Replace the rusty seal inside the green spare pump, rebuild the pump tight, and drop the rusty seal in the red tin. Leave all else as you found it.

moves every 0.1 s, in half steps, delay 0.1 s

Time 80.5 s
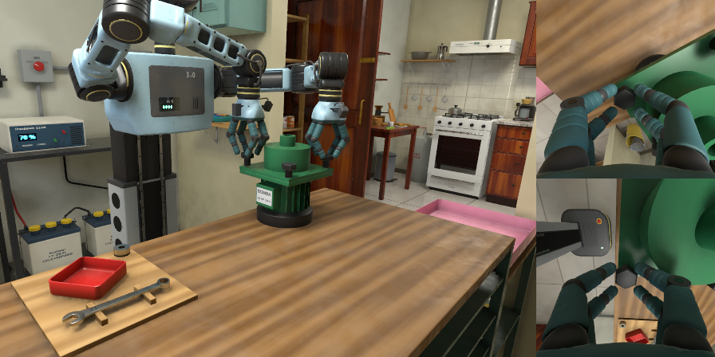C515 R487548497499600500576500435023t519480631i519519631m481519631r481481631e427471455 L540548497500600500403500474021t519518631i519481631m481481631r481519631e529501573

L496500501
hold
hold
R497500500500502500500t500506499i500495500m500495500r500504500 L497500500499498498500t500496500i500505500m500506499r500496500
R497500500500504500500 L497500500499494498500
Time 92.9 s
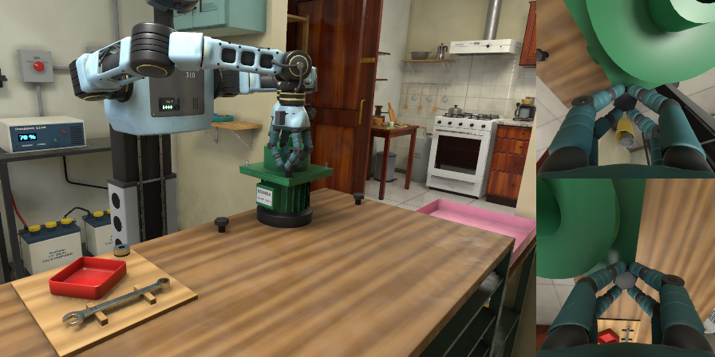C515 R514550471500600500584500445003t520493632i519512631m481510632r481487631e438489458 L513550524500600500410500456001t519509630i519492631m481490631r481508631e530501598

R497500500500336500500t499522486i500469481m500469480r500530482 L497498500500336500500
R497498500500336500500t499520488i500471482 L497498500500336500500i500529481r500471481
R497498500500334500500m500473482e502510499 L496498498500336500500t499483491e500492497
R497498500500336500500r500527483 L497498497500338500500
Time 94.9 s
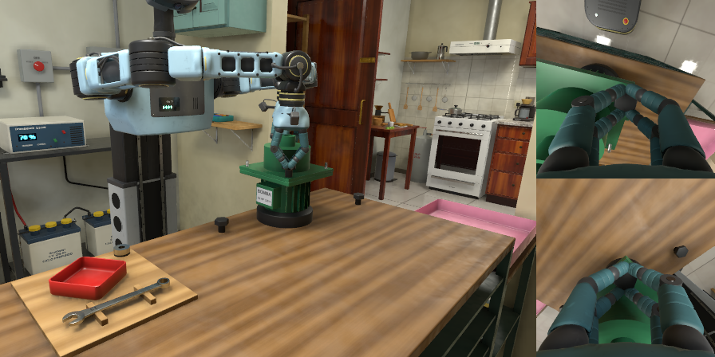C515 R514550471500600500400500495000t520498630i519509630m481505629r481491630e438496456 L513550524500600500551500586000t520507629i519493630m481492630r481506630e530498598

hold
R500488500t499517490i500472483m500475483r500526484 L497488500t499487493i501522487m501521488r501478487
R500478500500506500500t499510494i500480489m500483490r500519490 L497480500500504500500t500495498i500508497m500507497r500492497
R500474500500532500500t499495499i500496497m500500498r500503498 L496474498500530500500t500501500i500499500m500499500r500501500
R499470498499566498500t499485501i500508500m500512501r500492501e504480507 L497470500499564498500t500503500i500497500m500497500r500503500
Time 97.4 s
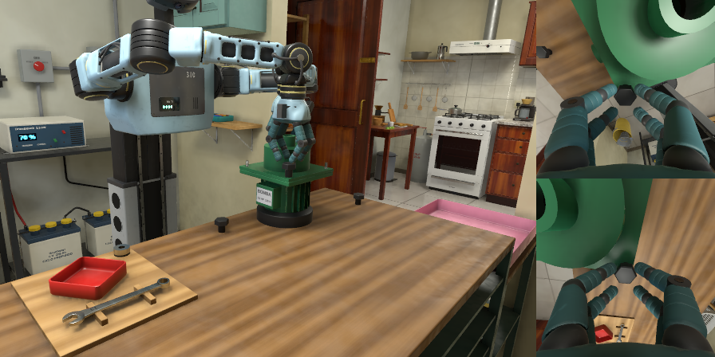C515 R514546471500600500575500434023t519481631i519519631m481519631r481481631e438487459 L513546523500600500404500474022t519519631i519481631m481481631r481519631e530501597

R496500501499662498500e502486509 L497500500502662499500
R496500498500660500500 L497500500500660500500
R496502501500644500500 L497504500500646500500
R496506501500624500500e503490510 L497506500500624500500e500504500
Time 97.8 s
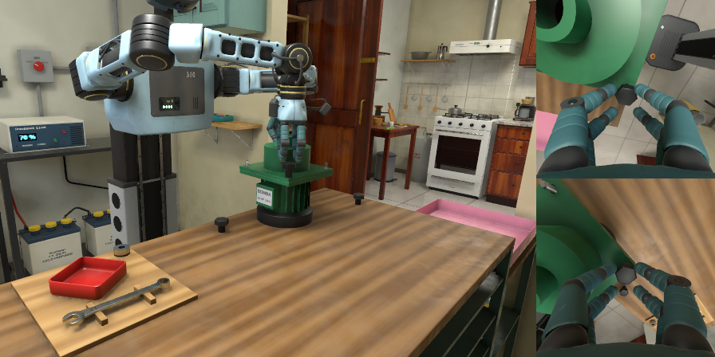C515 R514546471500600500498500400023t519481631i519519631m481519631r481481631e438485459 L514546523500600500418500557022t519519631i519481631m481481631r481519631e530502597

R497516500499584498500 L497516500500584500500
R497522500 L497522500
R496520498 L496520501
R496514501
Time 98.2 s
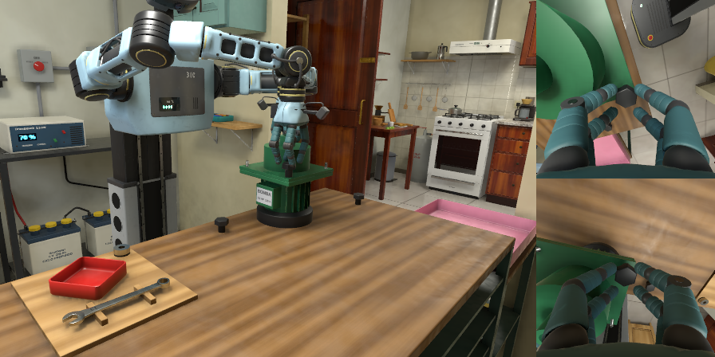C515 R514548471500600500446500416023t519481631i519519631m481519631r481482631e438484460 L513548524500600500459500591020t519519631i519482631m481481631r481519631e530503597

Rr500497501
Li500496501
Rr500496501
Li500495501
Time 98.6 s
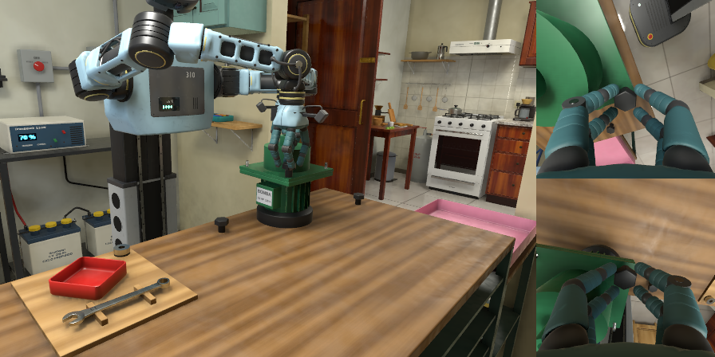C515 R514549470500600500444500417023t519481631i519519631m481519631r481483630e438484460 L513549524500600499462501592019t519519631i519484630m481481631r481519631e530503598

R497504503500500500500t500505500i500495500m500495500r500502501 Lt500496500i500502501m500504500r500495500
R497504503500504500500r500503501 L499502498503496500500i500503501
R497502503498510501500i500495500m500495500r500503501 L500502497503494500500t500496500m500504500
R496500501497514500500t500505500i500495500m500495500r500504500 L499502498502492499500t500496500i500504500m500504500r500495500
Rt500505500i500495500m500495500r500505500 L499500498502488499500t500496500i500505500m500504500r500495500
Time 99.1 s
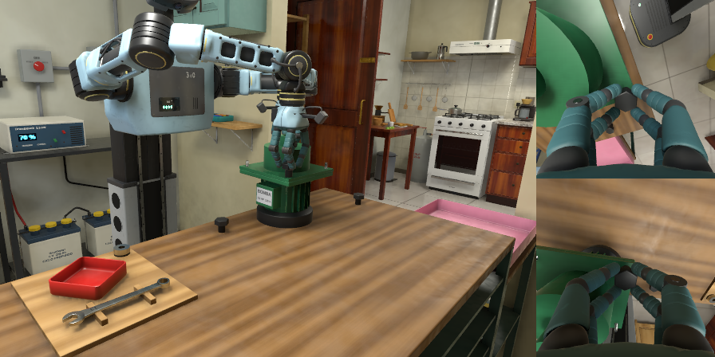C515 R514549471500600501441500419013t519486631i519515631m481514631r481486631e438484460 L513549523500600500461500592011t519515631i519488631m481485631r481515631e530504598

R497498500499480498500t500505500i500495500m500495500r500505500 L497500500500462500500t500496500m500504500r500495500
R497500500500442500500t500505500i500499500m500495500r500505500 L497500500500432500500t500496500i500505500m500504500r500495500
R497500500500398500500t500506500m500494500r500499500 L497500500500394500500t500501500i500505500m500504500r500495500
R497500500500366500500t500506500m500494500r500499500e502514496 L497500500500368500500i500505500m500500501r500494500
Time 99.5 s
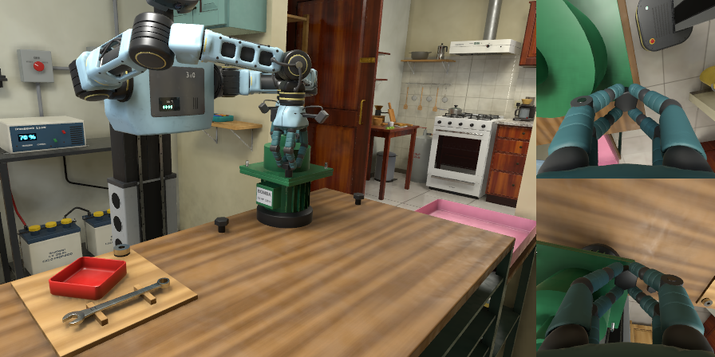C515 R514549471500600500452500412007t519490632i519512632m481510632r481490632e438485460 L513549524500600499441501581004t519511631i519491631m481489631r481511632e530504597

R496500498500346500500t500505498i500492497m500493497r500507497 L497500500500350500500r500494500
R497500500500338500500t499511494i500480491m500482490r500520491 L497500500500344500500t500491497i500512494m500511495r500488494e500494500
R497500500500336500500t499518489i500470483m500472482r500530483 L497500500500340500500t500483493i500523487m500523488r500477487
R497498500500336500500t499519488i500468481m500471480r500531481e502516496 L497500500500338500500t500478489i500531478m500531480r500469478
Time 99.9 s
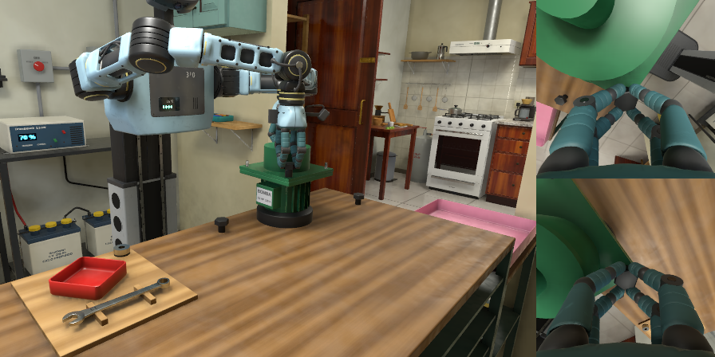C515 R514549471500600500529500404001t519493631i519511631m481507631r481491631e438487459 L513549524500600500401500516001t519511630i519493632m481490631r481509632e530503597

R497498500500336500500 L497500500500338500500t499481490i500530479m500529482
R497498500500336500500r500529481e502510499 L497498500498338501500
R497498500500334500500t499515491i500471482 L497498500497340500500i500529481
R496498501500334500500 L497498500499340498500r500471481e500494500
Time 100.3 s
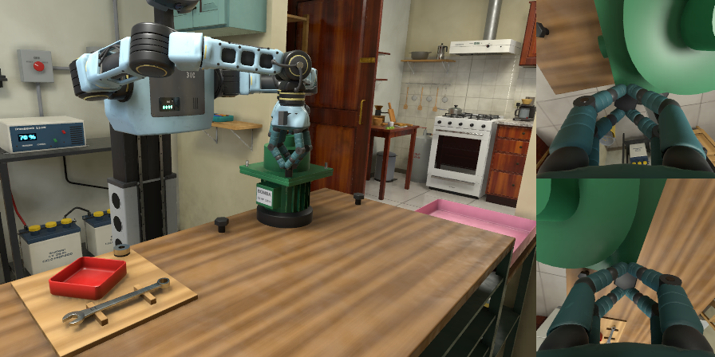C515 R514549470500600500592500462000t520496629i519509630m481505630r481492631e438489458 L513549524500600500424500435000t519508630i519494631m481492630r481507631e530503597

R496498501500334500500 L499498498500338500500
R496498501500336500500 L499498498500338500500
R496498501501336502500e504512502 L499498498500338500500
R496498501501336502500 L499498498500338500500e500492500
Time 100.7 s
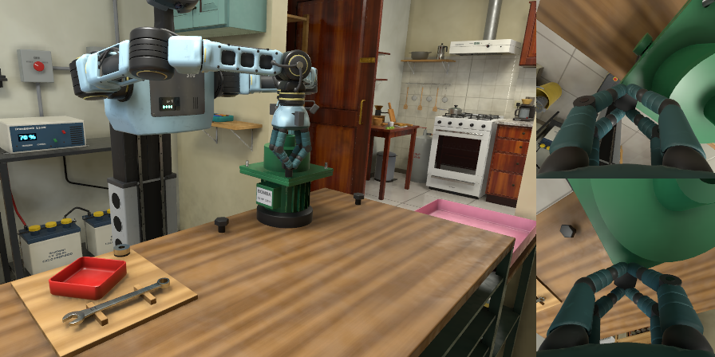C515 R514549470501600500588500548000t520496629i519509630m481505630r481492630e438491457 L513549524500600500500500400000t519508630i519494631m481492630r481507631e530502598

R496498501500334500500 L499498498500338500500
R496498501500334500500 L499498498500338500500
R496498501500334500500e503508500 L499498498500338500500
R496498501498336501500 L499498498500340500500
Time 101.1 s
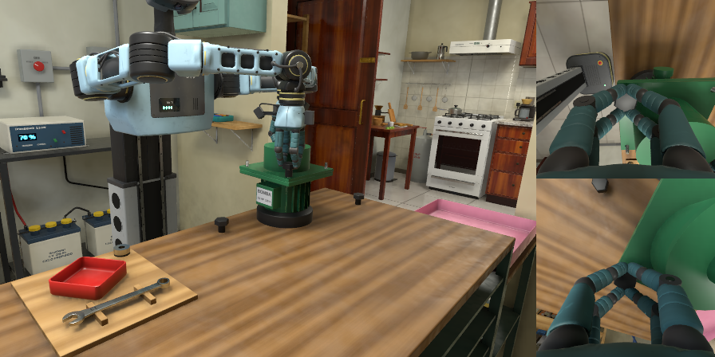C515 R514549471501600500519500598000t520496629i519509630m481505630r481492630e438493456 L513549524500600500576500435000t519508630i519494631m481492630r481507631e530501598

R496498501498336501500 L499498498500340500500
R496498501500336500500 L499498498500338500500
R496496501500334500500e501506502 L499498498499338498500
R496496498500338500500 L499498498499340498500
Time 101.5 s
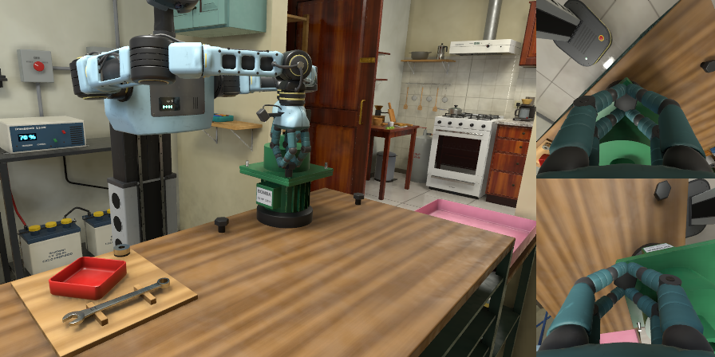C515 R514549471500600500436500577000t520496629i519509630m481505630r481492630e438494456 L513549524500600500599500516000t519508630i519494631m481492630r481507631e530500598

R496496498499352498500 L499498498499356498500e500494500
R497498500499374498500 L499498498500378500500
R497498500499414498500 L500498500500416500500
hold
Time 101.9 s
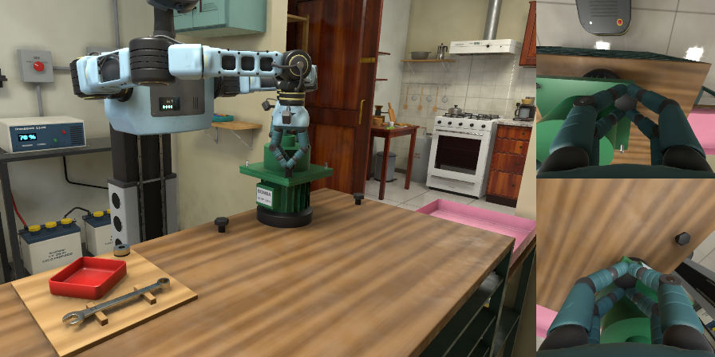C515 R514549471500600500401500510000t520496629i519509630m481505630r481492630e438495456 L513549524500600500561500579000t519508630i519494631m481492630r481507631e530500598

R497498500500480500500
hold
hold
hold
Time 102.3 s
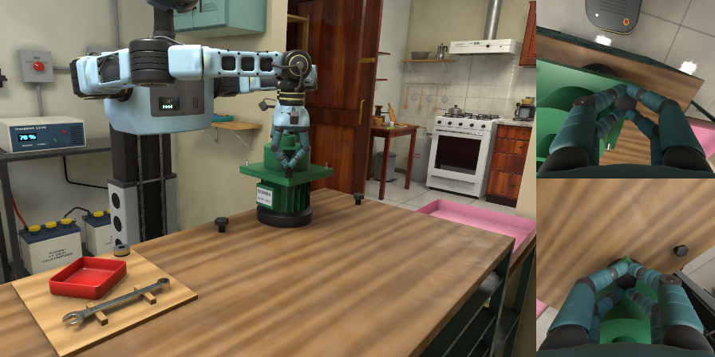C515 R514549471500600500400500496000t520496629i519509630m481505630r481492630e438496456 L513549524500600500550500587000t519508630i519494631m481492630r481507631e530500598

R497488500i500472482m500474482 L499488498t499487493i500523486m500521488r500477487
R497478500500506500500t499508495i500480488m500482489r500520488 L499480498500506500500t500495498i500508496m500508497r500492496
R497474500500532500500t499495500i500496497m500499497r500503497 L499474498499532498500t500501500i500499500m500499500r500501500
R497470500499564498500t499486502i500509500m500512501r500490500e500482506 L497470500499566498500t500503500i500497500m500497500r500503500
R494470500499604498500t499485503i500511501m500514501r500488501e502480506 L497474500499604498500t499505500i500496499m500495500r500505500
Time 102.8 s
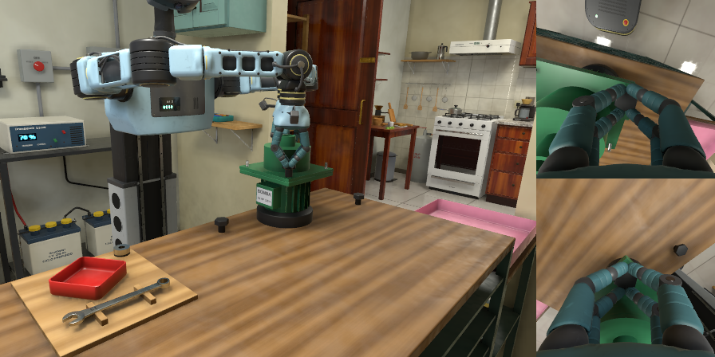C515 R514549471499600500400499500000t520495629i519509631m481507630r481492630e438496456 L513549523499600501553500585001t520509630i519492632m481491631r481508631e530500598

R496486501500632500500e504486507 L497488503502634499500t499509501i500489499m500490500r500511500
R497498500500650500500t499495501i500506501m500507501e502492506 L498498501502652499500i500490500
R499500498500658500500i500502500m500502500r500498500 L499500498500660500500t500505501m500494500
R497500500500662500500 L497500500500662500500e500504497
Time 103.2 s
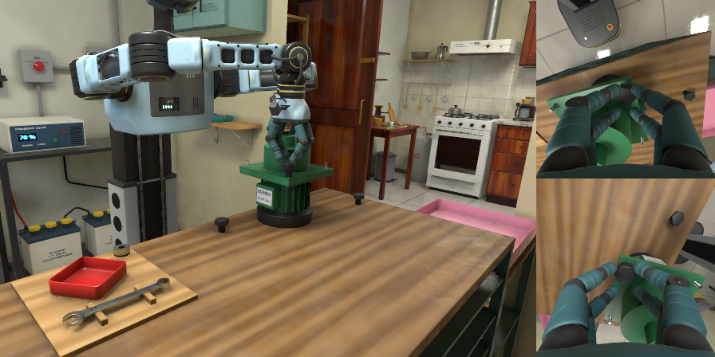C515 R514545471500600500418500558022t519481631i519519631m481519631r481482631e438493457 L514545524500600500592500538015t519516630i519484631m481484630r481516631e530499597

R496498501500662500500 L496498501500662500500t500502500
R496498501500662500500e500490506 L496498501500662500500t500501500
R496498501500662500500 L496498501500662500500
R497498500500662500500 L497498500499662498500
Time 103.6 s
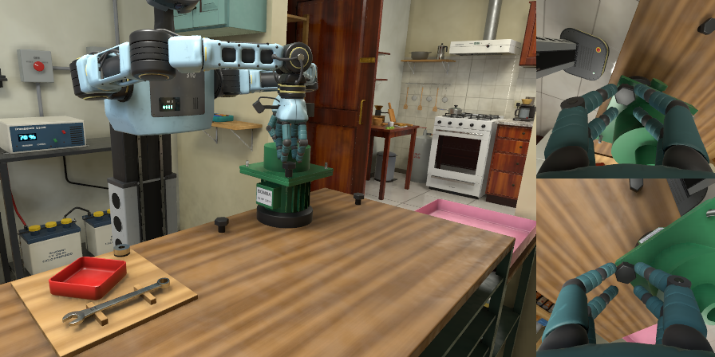C515 R514545471500600500491500600023t518481631i519519631m481519631r481481631e438492457 L513545524500600500589500454021t519519631i519481631m481482631r481519631e530500597

R497498500502662499500e501490504 L497498500499662498500
R496500498502662499500 L497500500500662497500
R494498500500662500500 L497498500502662499500e502502499
R494498500500662500500 L497498500500664500500
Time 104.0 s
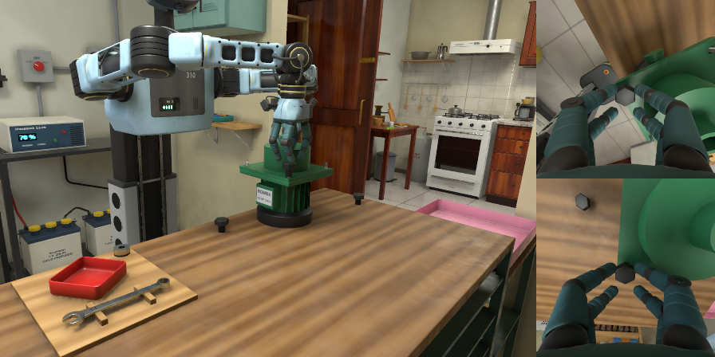C515 R514545471500600500571500571023t518481631i519519631m481519631r481481631e438490457 L514545524500600500522500402021t519519631i519481631m481482631r481519631e530501597

R496498501500662500500e501488507 L497498500500664500500
R497500500500662500500 L497498500500664500500
R497498500500662500500 L497500500499662498500
R497498500499662498500e501488507 L497500500500662500500e500502497
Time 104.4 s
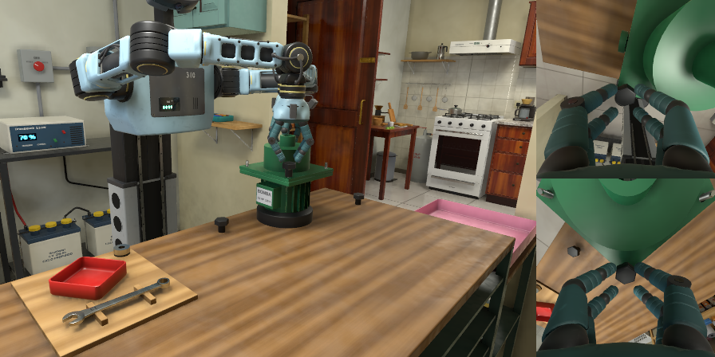C515 R514545471500600500600500492023t518481631i519519631m481519631r481481631e438488458 L514545523500600500439500421021t519519631i519481631m481482631r481519631e530502597

R496498501499662498500 L497500500500662500500
R496500501499662498500e501486507 L497498500500662500500
R496498501502662499500 L496498501500662500500
R497498500502662499500e502484509 L497498500500662500500
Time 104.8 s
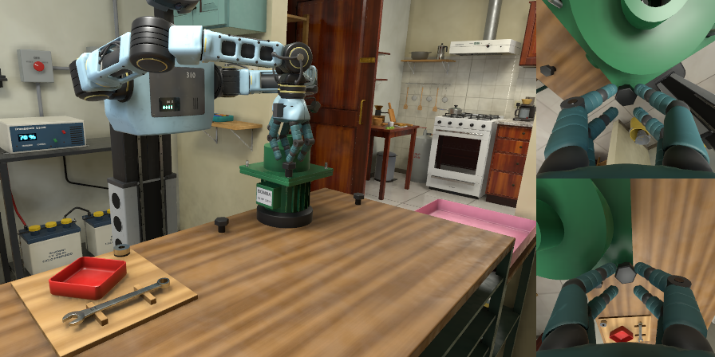C515 R514545471500600500558500418023t518481631i519519631m481519631r481481631e438486459 L514545523500600500400500496021t519519631i519481631m481482631r481519631e531502597

R497500500502660499500 L497500500500660500500
R497502500500646500500 L497502500500646500500
R497508500500624500500 L496508501500624500500
R496516501500584500500 L497516500499584498500
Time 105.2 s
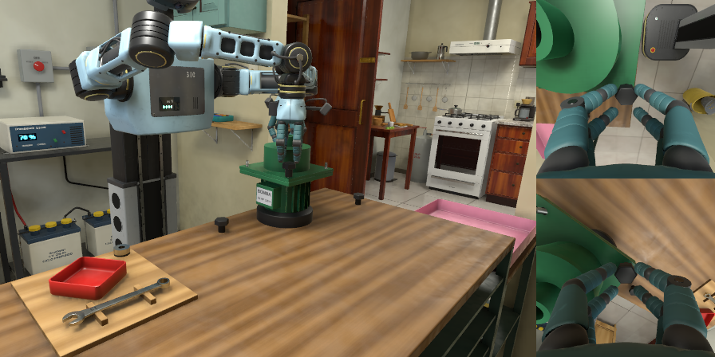C515 R514546471500600500476500403023t518481631i519519631m481519631r481481631e438484460 L514546523500600500431500572021t519519631i519481631m481482631r481519631e531503597

R494522500 L497522500499548498500
R494520500 L497520500
Re504502505
Rr500498501
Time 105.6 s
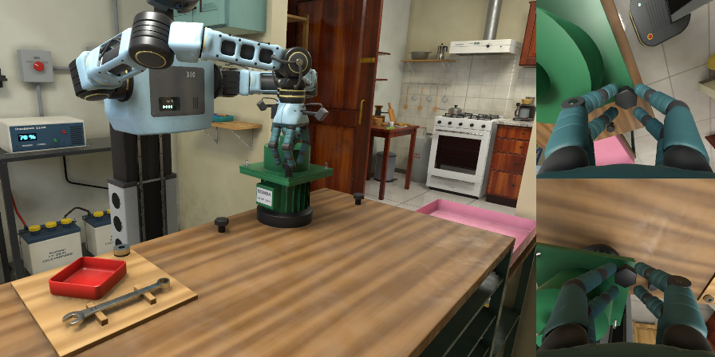C515 R514548471500600500443500418023t518481631i519519631m481519631r481483631e438484460 L513548524500600499462501593020t519519631i519483631m481482631r481519631e530505597

Li500497500
Rr500497501 Li500496501
Rr500496501 L499502498503498500500i500495501
hold
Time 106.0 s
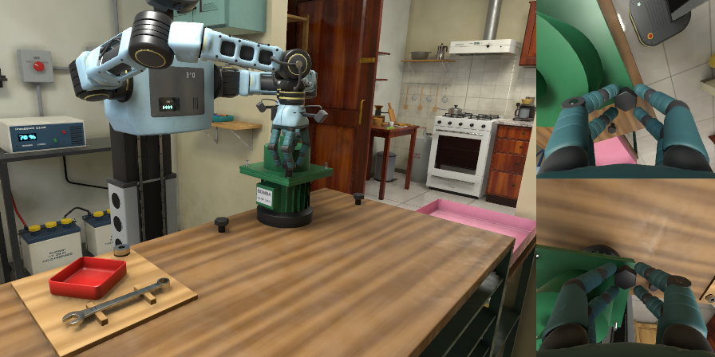C515 R514549470500600501442501418023t518481631i519519631m481519631r481483631e438484460 L513549524500600499463501593019t519519631i519484630m481482631r481519631e530506598

Rr500496501 Li500494501
Rt500506500i500495500m500495500r500503501 Lt500496500i500501501m500504500r500496500
R497502503497496500500r500504500 L499502498503496500500i500502501
R497502503497494500500r500505500 L499502498503492500500t500496500i500503501r500496500
R497500503497492500500t500506500i500495500m500495500r500505500 L499500498502490499500t500496500i500504500m500504500r500496500
R496498501500484500500t500506500i500495500m500495500r500505500 L497498500500486500500t500496500i500504500r500496500
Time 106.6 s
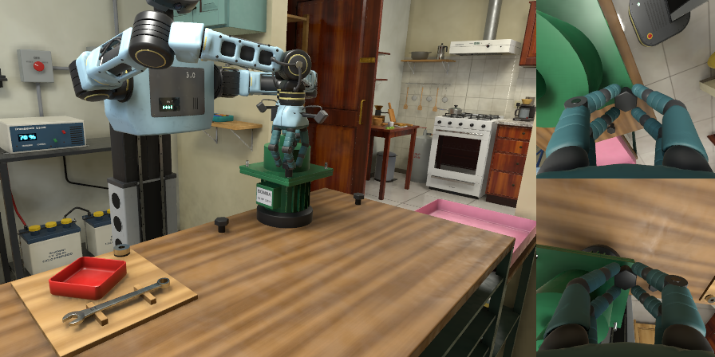C515 R514549470500600500443500418013t518486631i519515631m481515631r481486631e438484460 L513549524500600500462500593012t519515631i519487631m481485631r481516631e531506597

R496498501500446500500t500506500i500495500r500505500 L497498500500462500500t500496500i500504500m500504500r500496500e502494499
R497498500500404500500t500506499i500495500m500495500r500505500 L497498500500432500500t500496500i500504500m500504500r500496500
R497500500500366500500t500507499i500500499m500495500r500499500 L497498500500394500500t500501500i500504500r500495500
R496500498500348500500i500500499m500494499e503518495 L497500500500368500500i500505500m500504501r500495500
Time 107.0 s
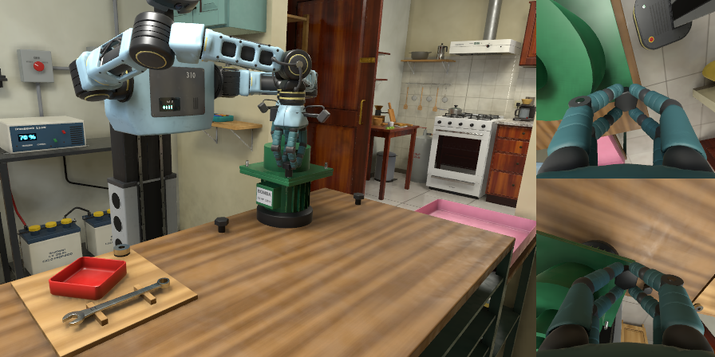C515 R514549471500600500463500407006t519490632i519512632m481512631r481490632e438484460 L513549524500600500448500585006t519512631i519490631m481488631r481512631e531505597

R496500498500338500500t500505499m500493499r500499499 L497500500500350500500i500505500m500499500r500495500
R496500498500336500500t500506497i500490497m500492497r500510497 L497500500500342500500i500505500r500494500
R497500500500334500500t499513493i500478491m500481490r500522490e500518494 L497500500500340500500t500496499i500507497m500507497r500493497e500494500
R497500500500334500500t499520488i500469483m500472482r500531482 L497500500500338500500t500488495i500518490m500519491r500481490
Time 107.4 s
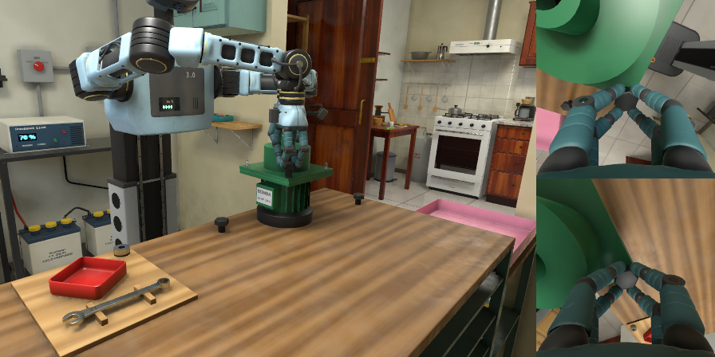C515 R514549471500600500544500410004t520493632i519513631m481509632r481489631e438487459 L514549524500600500404500527006t519513631i519492632m481488631r481510632e531505597

R497498500500334500500t499520488i500469481m500470480r500531481e500510497 L497500500500338500500t500481491i500528482m500529484r500471482
R497498500500332500500 L497500500500338500500t500481490i500531479m500530482r500468479
R497498500500332500500 L496498498500338500500
R497498500501332502500m500473482e503514500 L496498498499338498500r500470480
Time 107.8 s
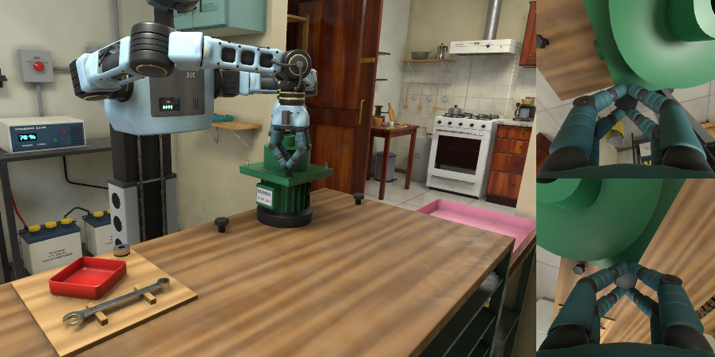C515 R514549470500600499597500478000t520497629i519510631m481506630r481492631e438489458 L514549524500600500417500444000t519509629i519494631m481493630r481508631e530504597

R496498501501334502500 L497498497499338498500
R496498501501334502500 L497498497499338498500i500529481e500494500
R496498501500334500500 L497498497499338498500
R496498501500334500500e506510500 L497498497499338498500
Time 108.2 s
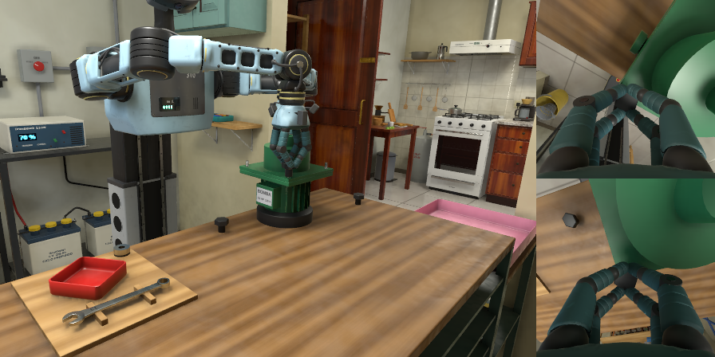C515 R514549470500600500578500562000t520497629i519509631m481506630r481492631e438491457 L513549524500600500489500401000t520508629i519494631m481493630r481507631e531504597

R496498501500334500500 L499498498499338498500
R496498501500334500500 L499498498500340500500
R496498501500334500500e504508502 L500498497500338500500e503492500
R496498501498334501500 L500498497500338500500
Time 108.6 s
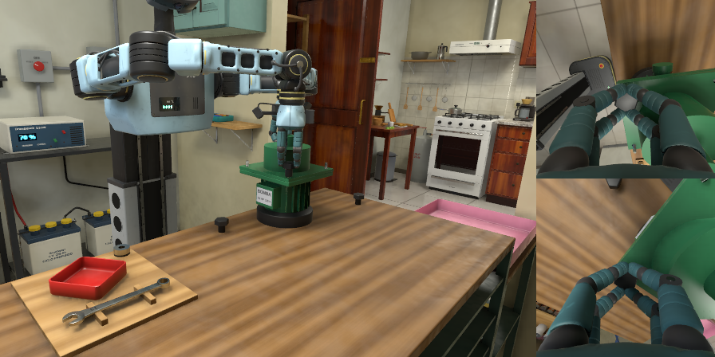C515 R514549471501600500501500600000t520497629i519509631m481505630r481492631e438493456 L513549524500600500569500427000t520508629i519494631m481493630r481507631e530503597

R496498501498332501500 L499498498499338498500
R496498501498334501500e505508503 L499498498499338498500
R496498501500336500500 L500498500499338498500
R494498500500348500500 L500498500500342500500
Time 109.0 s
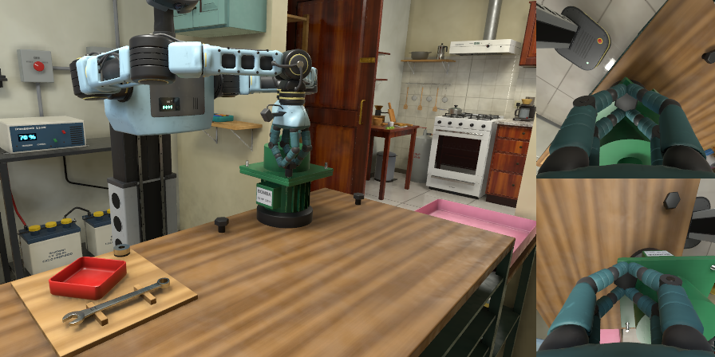C515 R514549471500600500423500563000t520497629i519509631m481505630r481492631e438494456 L513549524500600500600500505000t520508629i519494631m481493630r481507631e530502597

R496498498500388500500 L500498500500356500500
L500498500500376500500
L500498500500416500500
L498498501500452500500
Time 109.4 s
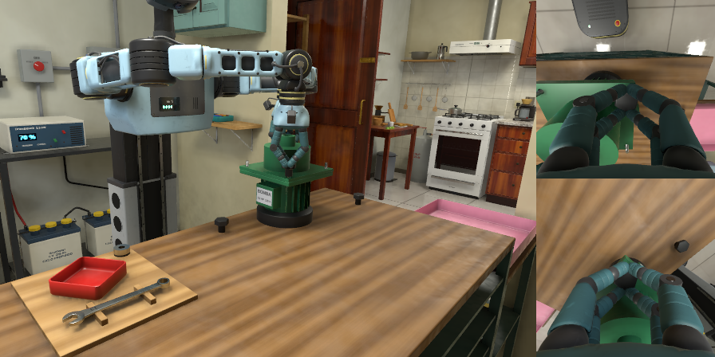C515 R514549471500600500400500501000t520497629i519509630m481505630r481492631e438496456 L513549523500600500566500575000t520508629i519494631m481493630r481507631e530502597

hold
L498498501
hold
R497498500499500498500
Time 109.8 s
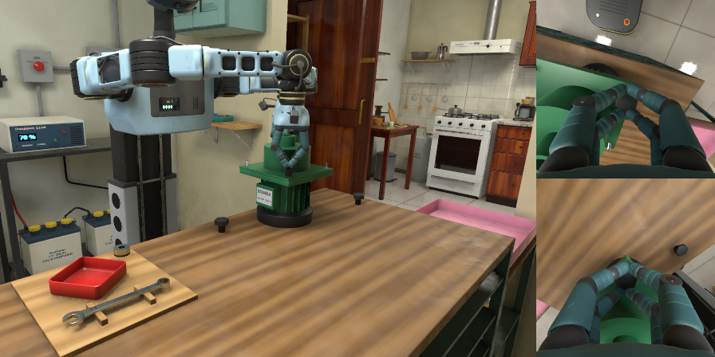C515 R514549471500600501400500497000t520497629i519509630m481505630r481492631e438496456 L513549523500600500549500587000t520508629i519494631m481493630r481507631e530502597

Lt498484492i501529481m501528482r501471481
hold
R496496498t499516490i500471482m500474482r500529481 L498496501t499488494i501522487m501522487r501477487
R496488498t499509494i500479488m500482488r500521487 L498488501t500496498i500508496m500508496r500492496
R497480500500508500500t499495500i500496497m500499498r500503497 L498480501499508498500t500501500i500499500m500499500r500501500
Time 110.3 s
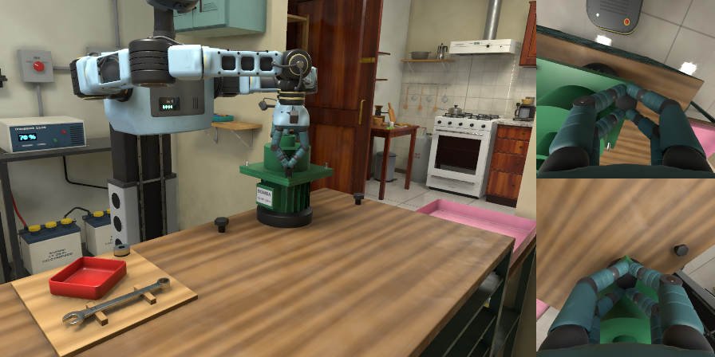C515 R514549471500600500400500497000t520497629i519509631m481505630r481492631e438496456 L513549523500600500549500587000t520509629i519494631m481493630r481507631e530502597

R497474500500544500500t499485502i500508500m500512501r500490500e502482509 L498474501499544498500t500503500i500497500m500497500r500503500e502486496
R497470500500588500500t499483502i500510501m500514501r500488501e502478509 L497472500499586498500t500505500i500496500m500496500r500505500e499486498
R494476500500626500500t498485502i500511501m500514501r500488501e501478507 L497478500502626499500t499510501i500489499m500490500r500511500
R496490501500650500500t499494501i500506501m500507501r500494501e502488506 L497492500502650499500t499507501i500490500r500509500
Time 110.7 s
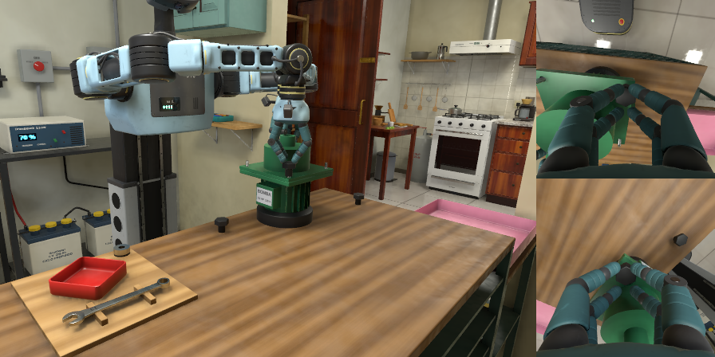C515 R514546471500600500403500523017t520483631i519516631m481516631r481484631e438494456 L513546524500600499569500572006t520512629i519490631m481490630r481511631e530500598

R497496500500660500500t499500500i500502500m500502500e501492504 L499496498502660499500m500493501
R497500500500664500500m500499500 L497498500500664500500i500497500
R497500500500666500500r500501500 L497498500500666500500t500501501
R496498501500666500500e502492506 L496500501500666500500
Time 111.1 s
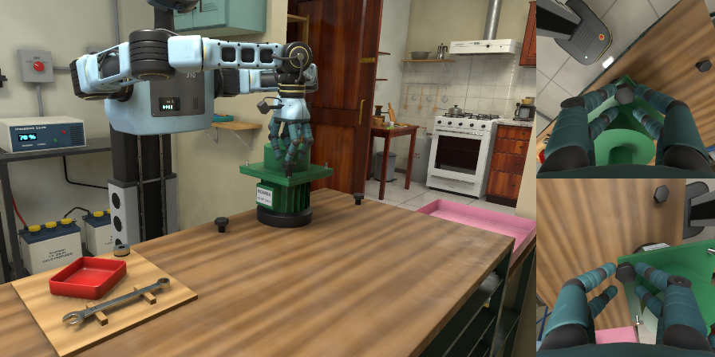C515 R514545471500600500453500588023t518481631i519520631m481520631r481480631e438492457 L514545523500600500600500496021t519518630i519481631m481482631r481519631e530500597

R496498501500666500500 L497500500500666500500
R497498500500666500500 L497500500499666498500
R497500500500666500500e501490507 L497498500499666498500
R497500500502666499500 L497498500499666498500
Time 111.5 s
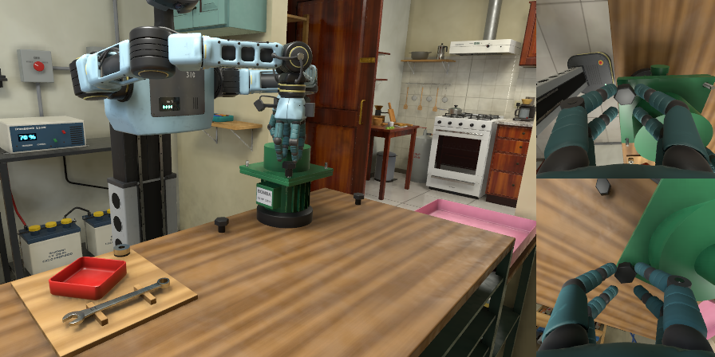C515 R514545471500600500539500592023t518481631i519520631m481519631r481481631e438490457 L514545523500600500559500419022t519519631i519481631m481481631r481519631e531502597

R496498501502666499500 L497498500500666497500
R496498501502666499500e500488506 L496498501502666499500e503500497
R494498500500666500500 L496500501502666499500
R496500498500666500500 L497498500500666500500
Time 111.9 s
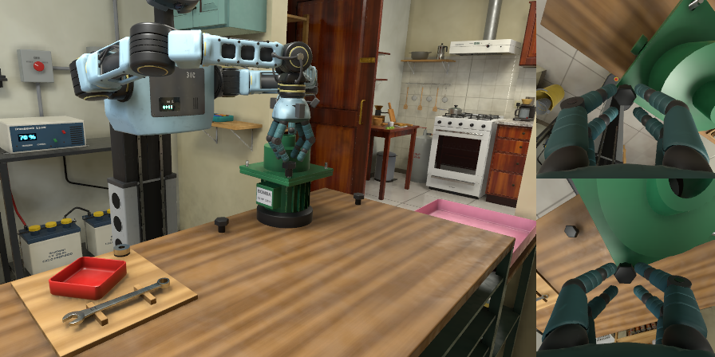C515 R514545471500600500596500527023t518481631i519520631m481519631r481481631e438489458 L514545523500600500475500403022t519519631i519481631m481481631r481519631e531503597

R497498500500666500500e502486509 L497498500500668500500
R497500500500666500500 L497500500500666500500
R497502500500660500500 L497502500500660500500
R496506501500648500500e504492507 L497508500500646500500
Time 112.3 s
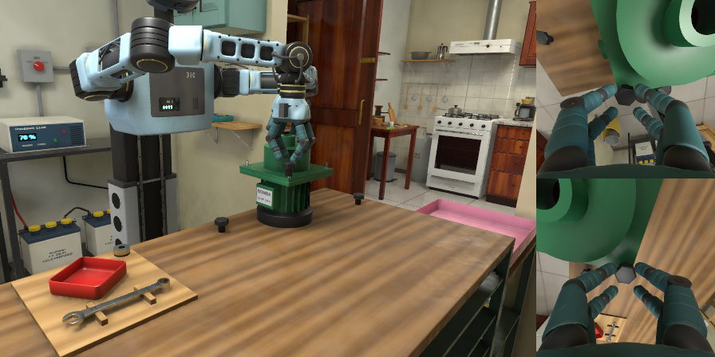C515 R514545471500600500582500442023t518481631i519520631m481519631r481481631e438487459 L514545523500600500409500459022t519519631i519481631m481481631r481519631e531503596

R496516501499606498500 L497516500500604500500
R496522501499562498500 L497524500500560500500
R494520500 L497520500
hold
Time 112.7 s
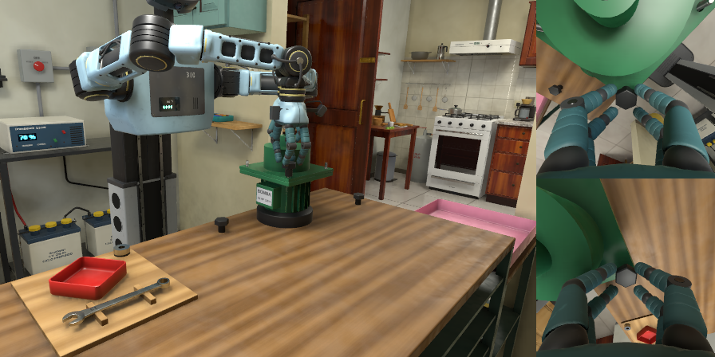C515 R514548471500600500539500408022t518481631i519520631m481519631r481481631e438486459 L514548523500600500401500513022t519519631i519481631m481481631r481519631e531505597

hold
L496500501
Rt500498500
hold
Rt500504501i500495500m500495500r500505500 Lt500495500i500505500m500505500r500495500
R497500503500496500500t500503501 L497498500500498500500
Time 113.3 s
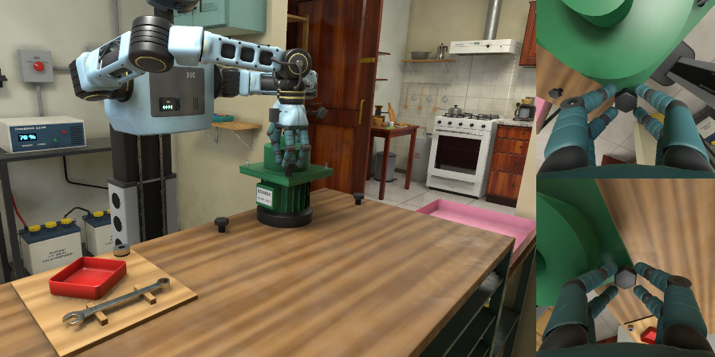C515 R514549470500600500536500407021t518482630i519520631m481519631r481481631e438486459 L513549523500600500401500515022t519519631i519481631m481481631r481519631e531506597

R497500503500494500500t500504500i500495500m500494500r500505500 L497498500500496500500t500494500i500505500m500505500
R497500500500492500500t500506500i500495500m500494500r500506500 L497498500500494500500t500494500i500505500m500505500r500495500
R497500500500488500500t500506500i500495500m500495500r500505500 L497500500500488500500t500494500i500505500m500505500r500495500
R497498500500462500500i500495500m500494500r500505500 L497500500500462500500t500494500i500505500m500506500r500495500
